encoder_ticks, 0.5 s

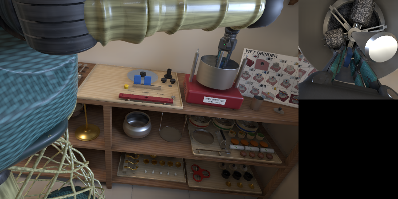R joints 95 29 67 58 104 75 -158, 980 -279 206, 2 0 -100, -6 100 0, 25. Torso joints 788. Base. Camera -118 -574 581, 69 49 -54, 63 -77 10
3134,2383,2814,2707,3236,2900,255,25,788,0,0,2048

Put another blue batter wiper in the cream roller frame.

3153,2386,2818,2712,3241,2919,256,24,788,0,0,2048
